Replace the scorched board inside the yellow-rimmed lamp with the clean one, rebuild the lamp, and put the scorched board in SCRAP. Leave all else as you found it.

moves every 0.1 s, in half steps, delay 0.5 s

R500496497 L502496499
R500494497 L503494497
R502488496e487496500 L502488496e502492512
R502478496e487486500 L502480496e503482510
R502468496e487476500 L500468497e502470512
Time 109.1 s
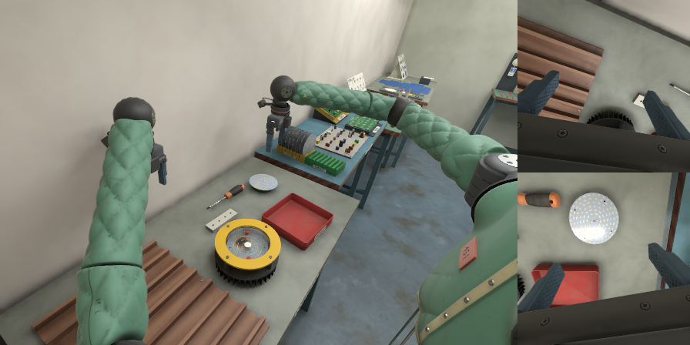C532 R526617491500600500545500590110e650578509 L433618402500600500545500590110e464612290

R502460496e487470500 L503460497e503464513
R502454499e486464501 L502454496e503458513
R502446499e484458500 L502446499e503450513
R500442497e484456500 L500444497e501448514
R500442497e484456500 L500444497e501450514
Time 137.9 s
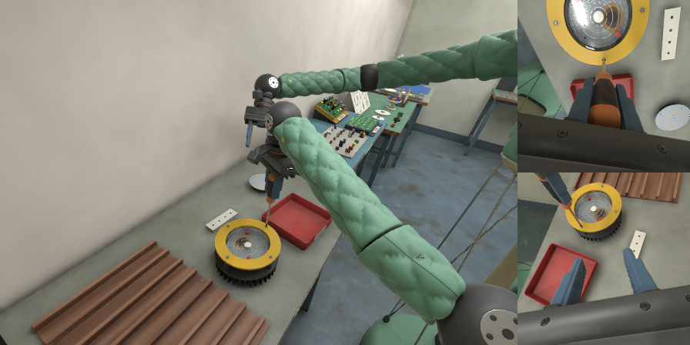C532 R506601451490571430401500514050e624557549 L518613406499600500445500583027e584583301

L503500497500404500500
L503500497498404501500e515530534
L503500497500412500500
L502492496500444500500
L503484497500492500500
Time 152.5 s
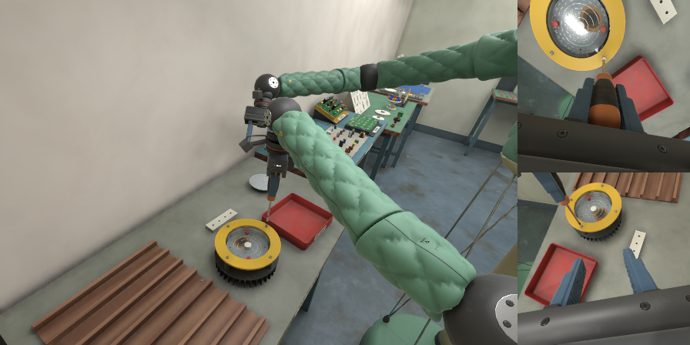C532 R506601451490571430401500514050e624556549 L518610406500600500525500597027e577568293

L500496497500608500500
L502496499500608500500e485468510
L502496499500608500500
L500496497500610500500
L500496497500608500500
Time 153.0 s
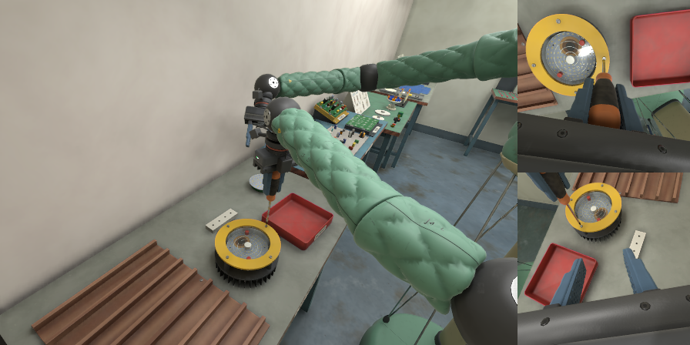C532 R506601451490571430401500514050e624557549 L518611405500600500595500533027e573558291

L502496499500608500500e488472510
L503496500500610500500
L502494499500602500500
L502496499502566499500
hold
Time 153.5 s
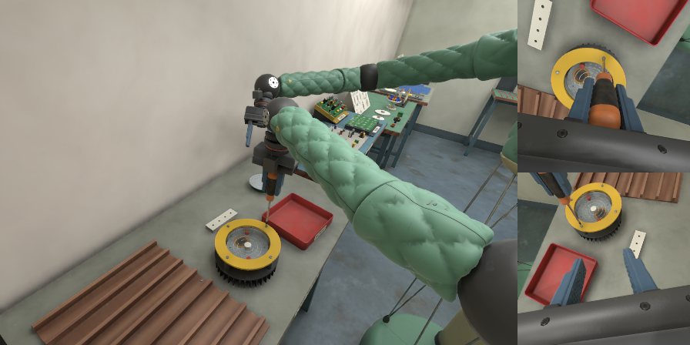C532 R506601451490571430401500514050e625556549 L517611405500600500580500440027e570550290

L503498497500504500500
hold
hold
L504506499500496500500
L504514499500490500500
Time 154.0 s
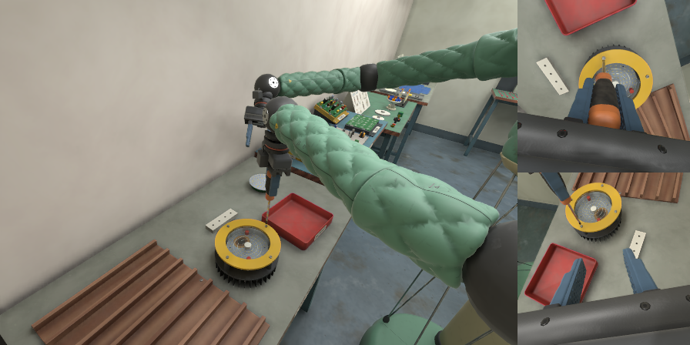C532 R506601451490571430401500514050e625556549 L517610406500600500524500403027e568545289

L503512497500480500500
L502502496501464502500
L502498496500436500500e503518513
L502498496500408500500
L503498497500396500500
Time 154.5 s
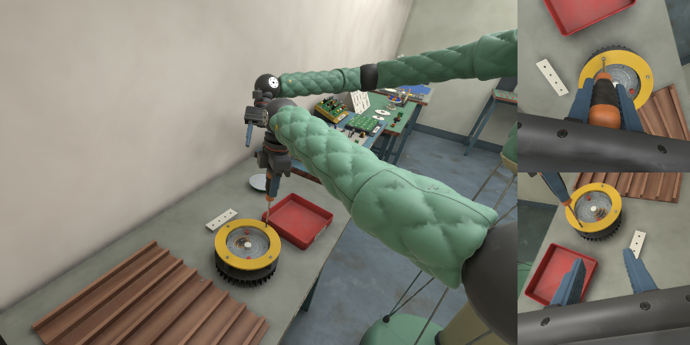C532 R506601451490571430401500514050e625556549 L517612406500600500526499404027e569546290

L505498496500394500500e507530515
L505498496500396500500
L505498496500396500500
L505498496500394500500
L503498495500392500500e508534519
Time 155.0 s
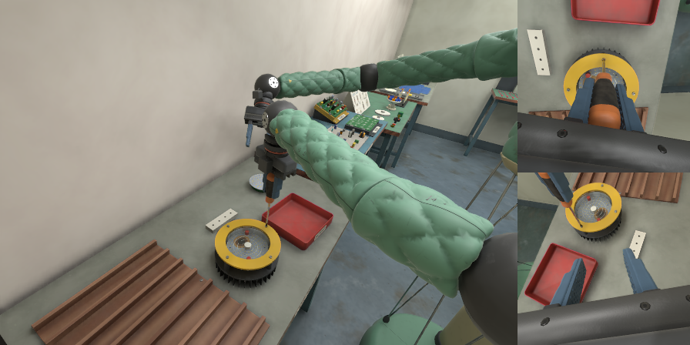C532 R506601451490571430401500514050e624556549 L518613406500600500578500438027e570551290

L502498496499394498500
L503498497499396498500
L503498497499396498500
L503498497500392500500e512534524
L503498497500394500500
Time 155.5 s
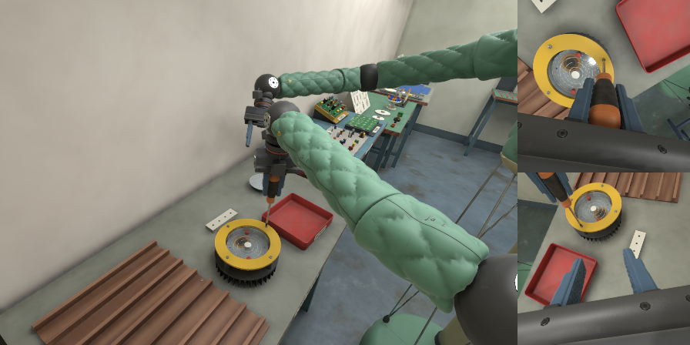C532 R506601451490571430401500514050e625556549 L518613405499600500598501519027e573557290

L504498499499396498500
L503498497499394498500
L503498497499394498500e512536531
L503500497500392500500
L503498497499394498500
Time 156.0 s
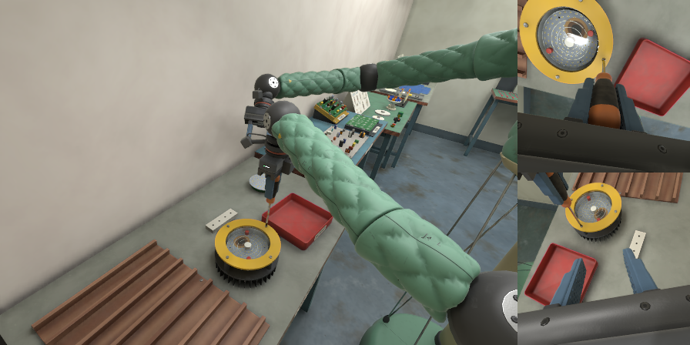C532 R506601451490571430401500514050e624556549 L518613406500600501532499595027e577568293

L502498499499394498500
L502500499499394498500e517538540
L502498499500394500500
L503498497500396500500
L503498497500394500500e522540544
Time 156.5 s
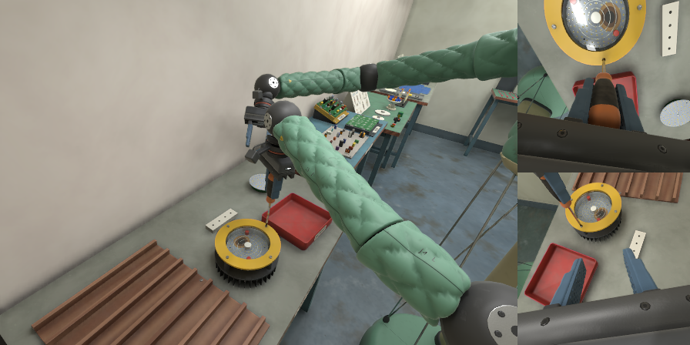C532 R506601451490571430401500514050e624556549 L518612406499600500441499581027e582579298

L502498499500402500500
L500498497500436500500
hold
hold
hold
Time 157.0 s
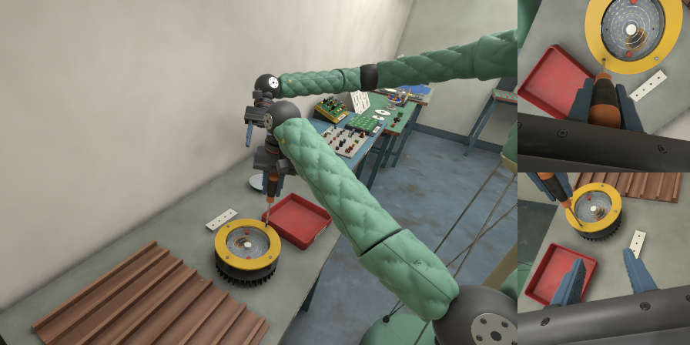C532 R506601451490571430401500514050e624556549 L518613406499600500400499498027e589591305

L503490497500504500500
L503482497500516500500
L503480497500550500500
L503488497500586500500e465452479
L503494497500604500500e461444475
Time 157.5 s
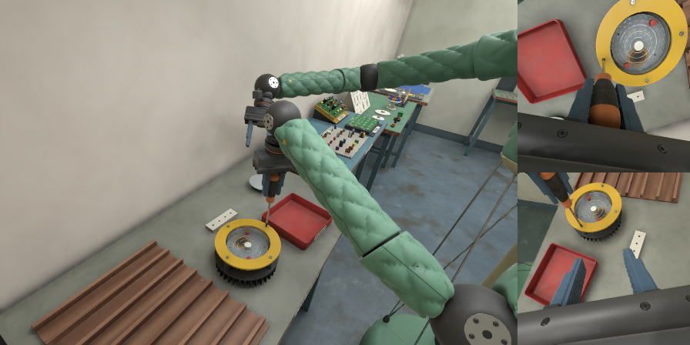C532 R506601451490571430401500514050e624557549 L518613406500600500405500470027e591594309

L502494499500610500500
L504496499500608500500
L504496499500608500500
L503496497502608499500e471452487
L502496499502610499500
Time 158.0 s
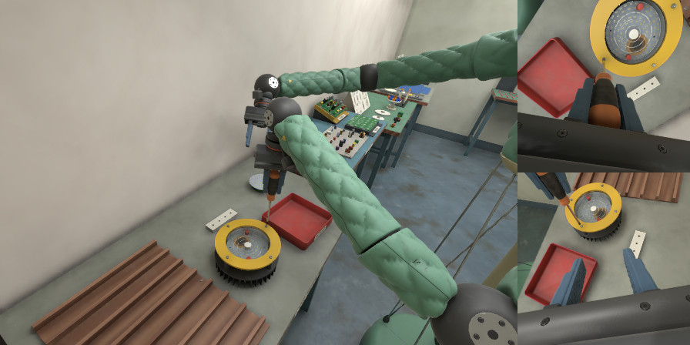C532 R506601451490571430401500514050e624556549 L518610406500600500403500523027e586586303

L502496496500610500500
L503496495500610500500
L502494496500610500500e476454496
L503496497500608500500
L500496497500608500500
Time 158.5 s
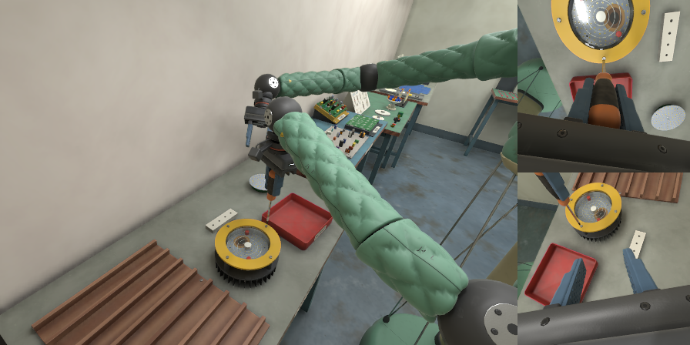C532 R506601451490571430401500514050e624556549 L518610406500600500466500594027e580574296

L500496497500608500500
L502496499500610500500
L502496499500610500500e481462508
L502496499500608500500
L500494497500608500500
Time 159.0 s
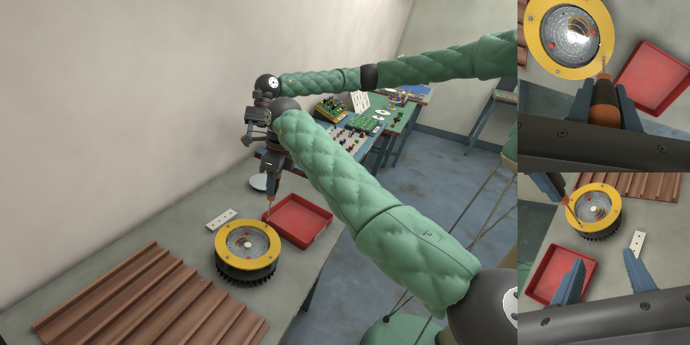C532 R506601451490571430401500514050e624556549 L518611405500600500559500580027e575564292

L502496496500610500500
L500496497500608500500
L502496499500610500500e484470513
L502496499500608500500
L502494499500610500500
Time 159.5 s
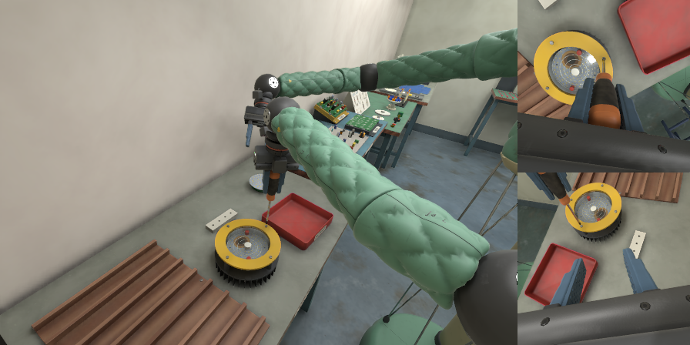C532 R506601451490571430401500514050e624556549 L518610406500600500600500494027e572555290

L502496499500602500500
L503496500500566500500
hold
L503496497500504500500
hold
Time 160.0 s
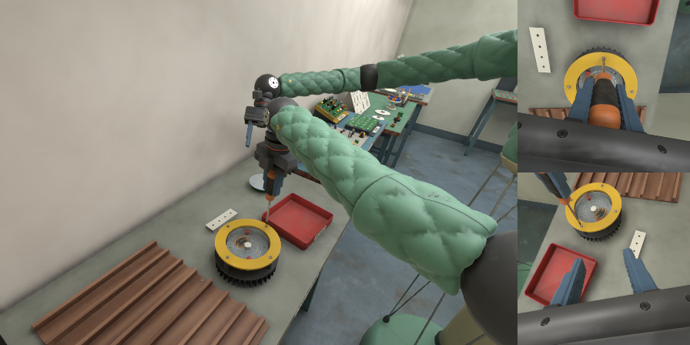C532 R506601451490571430401500514050e624557549 L517610406500600500551500414027e569547289

hold
L503508497500496500500
L503516497500490500500
L503512497500478500500e500512516
L503500497500468500500e500508513
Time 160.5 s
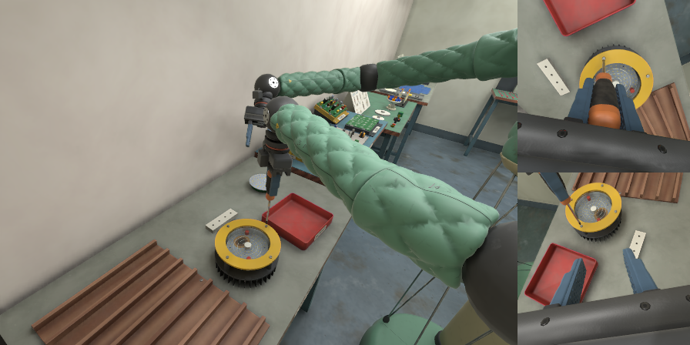C532 R506601451490571430401500514050e625557549 L517610406500600500523500403027e568545289

L503498497500464500500
L503498497500464500500
L503498497500476500500
hold
hold
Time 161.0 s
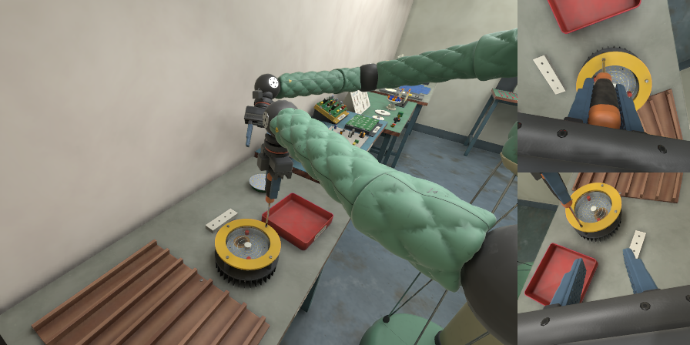C532 R506601451490571430401500514050e624556549 L517613406500600500537500407027e569547290

L503498497500456500500
L503498497500410500500
L502498496500388500500e507532515
L502498496502388499500
L503498495500388500500
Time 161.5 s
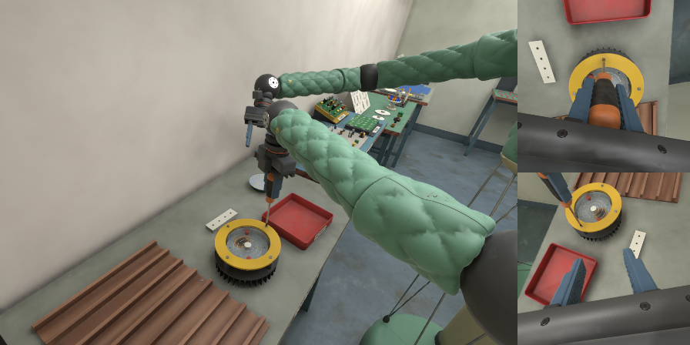C532 R506601451490571430401500514050e624556549 L518613406500600500552500415027e569548290

L505498496500390500500
L505498496500390500500e509534521
L503498497499386498500
L503498497499386498500
L503498497499388498500e510536525
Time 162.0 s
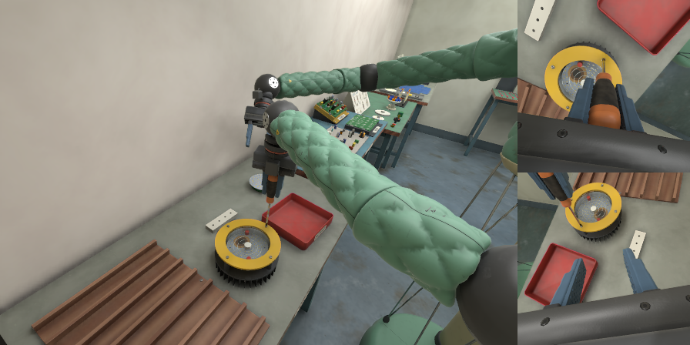C532 R506601451490571430401500514050e624557549 L518612406500600500600500490027e572556290

L503498497500388500500
L503498497499388498500
L503498497499388498500
L503498497499388498500e515540531
L503498497500388500500
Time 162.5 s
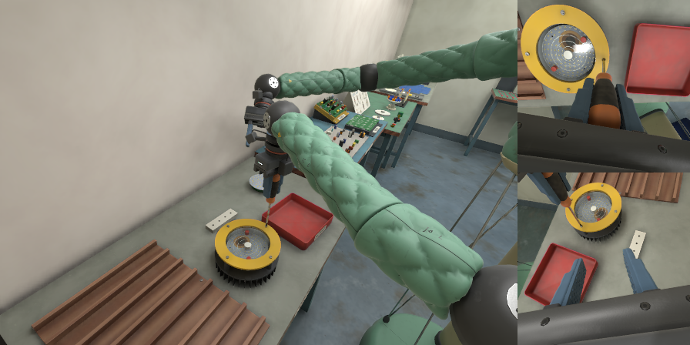C532 R506601451490571430401500514050e624556549 L518612406500600501561500579027e576565292

L503498497499386498500
L502498499499388498500e516540539
L502498499499388498500
L502498499500390500500
L503498497500390500500e522542544
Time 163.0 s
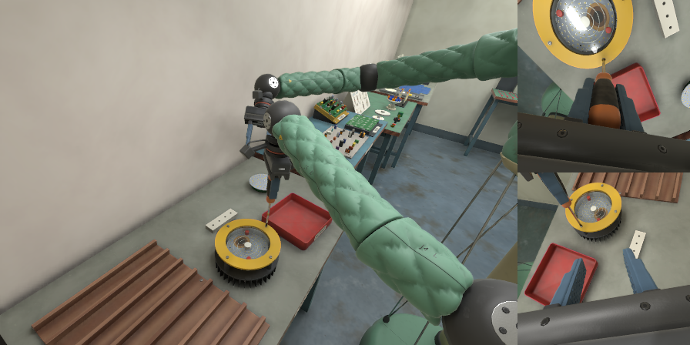C532 R506601451490571430401500514050e624556549 L518612406500600501465499594027e581576296

L502498496500386500500
L503498497500396500500
L503500497499432498500e512522537
L502498499499474498500
hold
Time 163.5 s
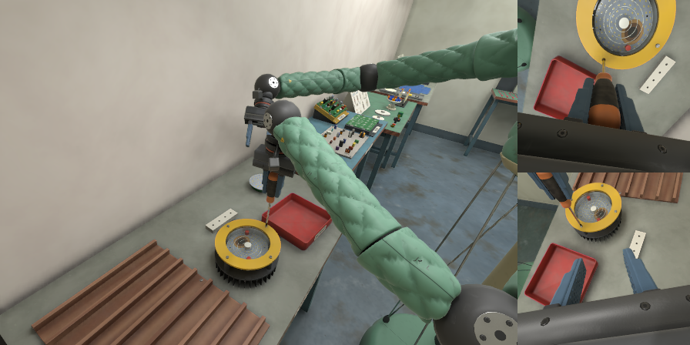C532 R506601451490571430401500514050e624557549 L518612406500600500402500520027e587588303

hold
L503488497500504500500
L503480497498516501500
L503482497498550501500
L503490497500588500500
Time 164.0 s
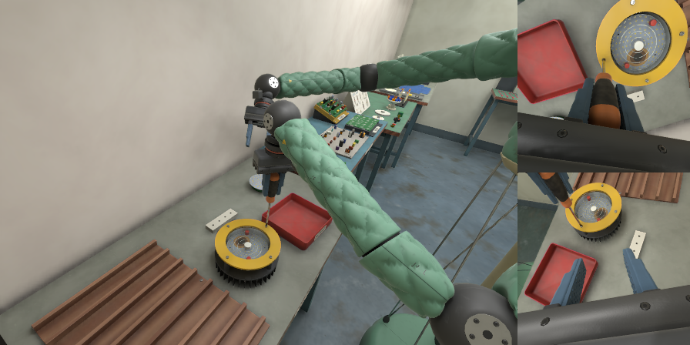C532 R506601451490571430401500514050e624557549 L518612406500600500405500470027e591594308

L503494497502604499500e464448475
L503494497502610499500
L503496497500608500500
L503496497500612500500
L503496497502610499500e471450487
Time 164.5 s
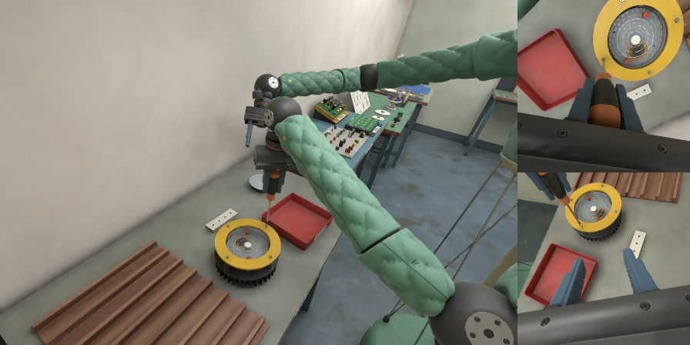C532 R506601451490571430401500514050e624557549 L518610406500600499400500503027e588589305

L502494499502610499500
L503496497500610500500
L505498496500608500500
L503496497500608500500e476456496
L500494497500610500500
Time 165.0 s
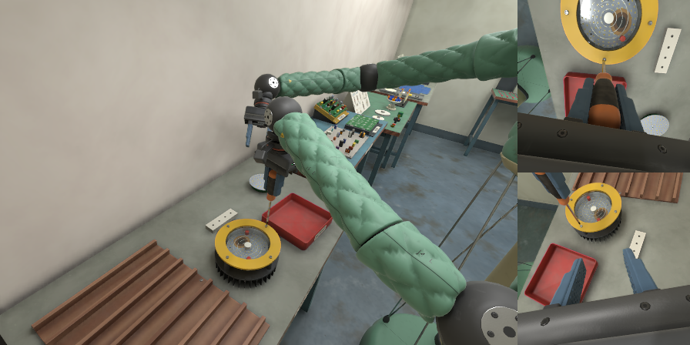C532 R506601451490571430401500514050e624556549 L518610406500600500448500585027e581577297

L500494497500612500500
L502496496502610499500
L503496497500610500500
L503496497500600500500e482464507
L502496499500564500500
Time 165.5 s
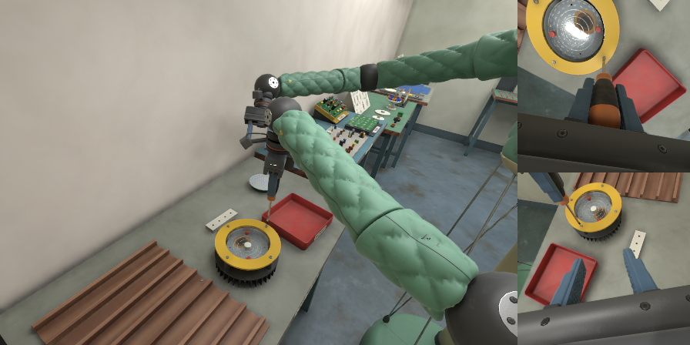C532 R506601451490571430401500514050e624557549 L518610405500600500543500590027e576565293

L500496497500526500500
hold
hold
L502500499
L502504499
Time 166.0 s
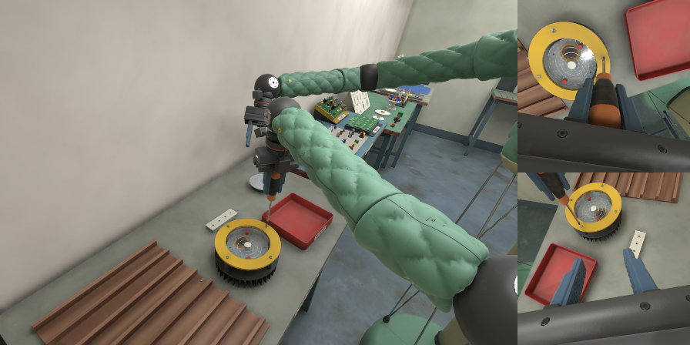C532 R506601451490571430401500514050e624556549 L518610405500600500597500525027e572557290

L502508499500496500500
L502508499500490500500
L503504500500478500500
L503500497500468500500
L503498497500464500500
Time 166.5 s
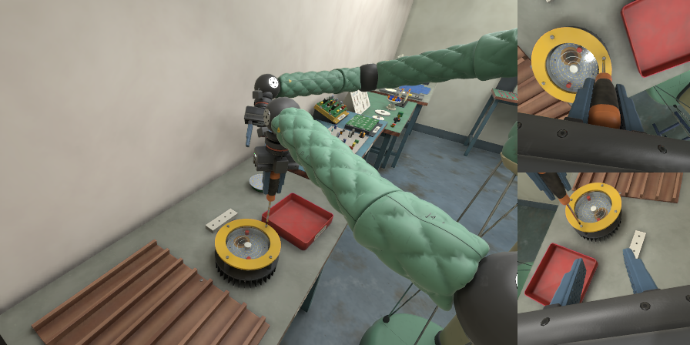C532 R506601451490571430401500514050e624556549 L518611405500600500597500523027e572557291

L503498497500466500500
L503498497500478500500
L503498497500490500500
hold
hold
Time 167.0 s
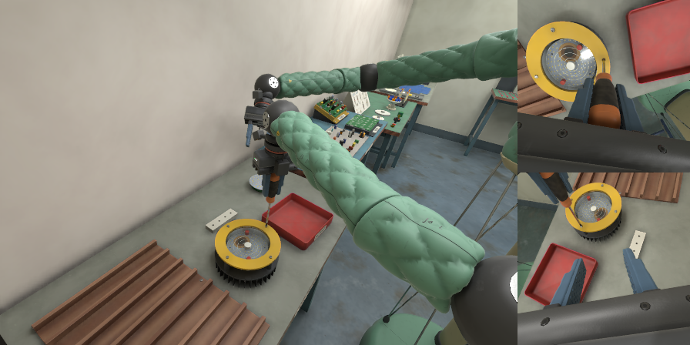C532 R506601451490571430401500514050e624556549 L518612406500600500590500543027e573560291

L503498497500454500500
L503498497500408500500
L503498497500388500500e512538524
L503498497500386500500
L503498497500384500500
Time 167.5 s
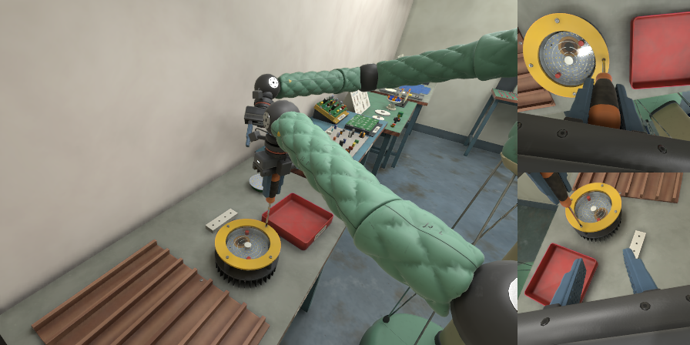C532 R506601451490571430401500514050e624556549 L518612406500600500585500552027e574561291

L503498497500384500500e517542530
L503498497500384500500
L503498497500388500500
L503498497500384500500e519544536
L502498496500386500500
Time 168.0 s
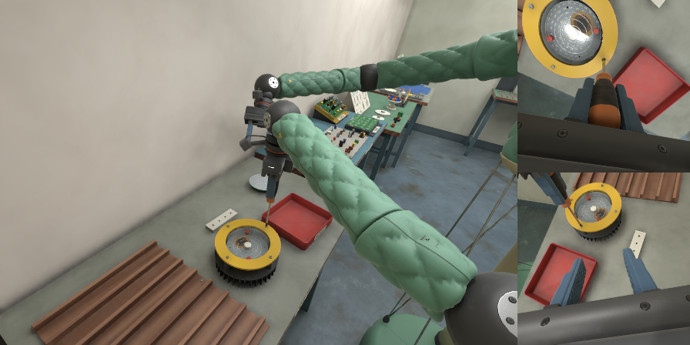C532 R506601451490571430401500514050e624557549 L518612406500600500509500600027e578571294

L500498497500384497500
L500498497499386498500e522542546
L503498497500386500500
L503498497500392500500
L503498497500430500500e512524534
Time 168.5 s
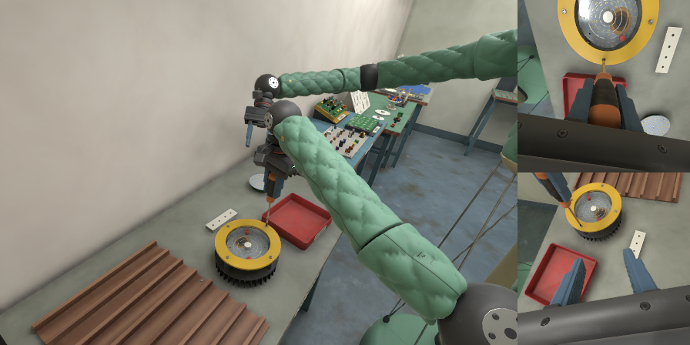C532 R506601451490571430401500514050e624556549 L518612406499600500419499558027e584583300

hold
hold
hold
L502490499497504500500
L503482497498514501500
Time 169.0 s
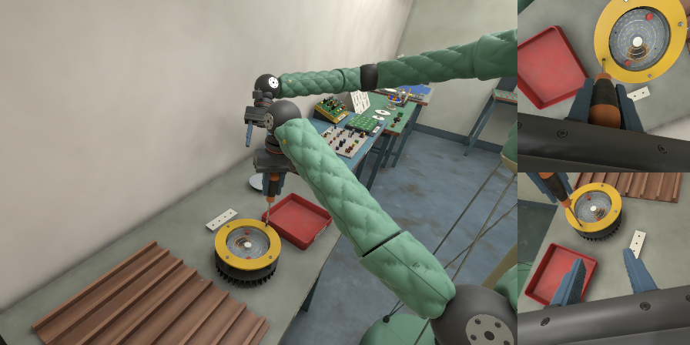C532 R506601451490571430401500514050e624556549 L518612406500600500403500474027e591593307

L503482497500550500500
L503488497500586500500
L502494499500604500500e465448476
L503496497502610499500
L502496496502610499500
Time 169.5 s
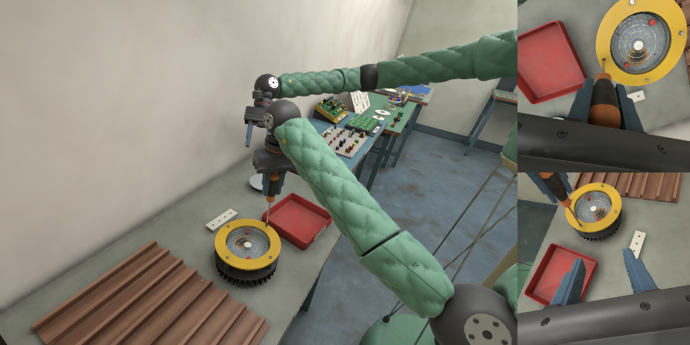C532 R506601451490571430401500514050e624557549 L518611406500600500403500474027e590593308

L503496497500608500500e470452486
L503496497500610500500
L503494500502610499500
L503496497502608499500e475454492
L503496497500608500500
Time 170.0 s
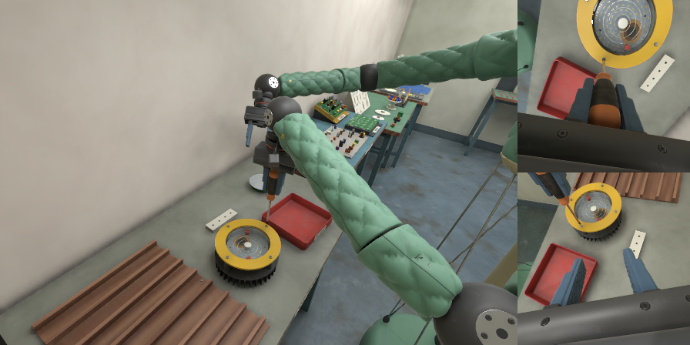C532 R506601451490571430401500514050e624556549 L518610406500600500419500558027e584582300

L502494496500608500500
L502496496500610500500
L500496497500610500500
L502496499500608500500e480460504
L502496499500608500500
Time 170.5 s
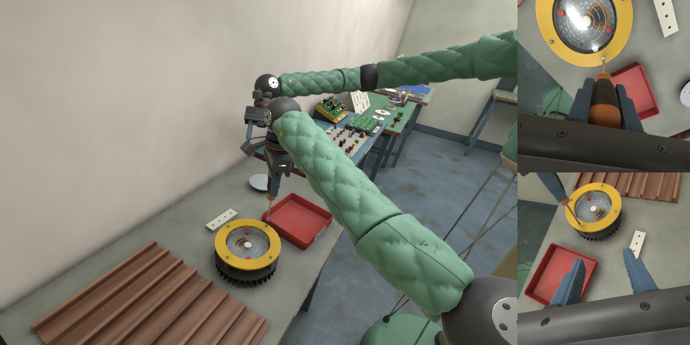C532 R506601451490571430401500514050e624556549 L518610406500600500504500600027e578570294

L502494499500610500500
L503496497500608500500
L503496497502608499500
L500496497500608500500e485468510
L500496497500610500500
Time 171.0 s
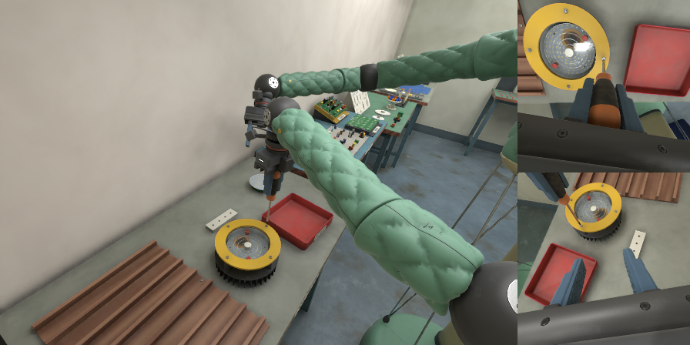C532 R506601451490571430401500514050e624556549 L518610406500600500586500551027e573559291

L500494497500608500500
L502496499500608500500
L502496499500610500500e487474513
L502496499500600500500
L502496499502564499500
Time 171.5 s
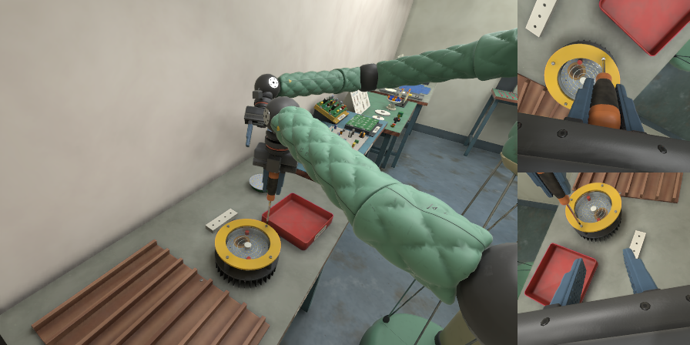C532 R506601451490571430401500514050e625556549 L518610406500600500590500456027e570551290

L503496497502524499500
hold
L503496497
hold
hold
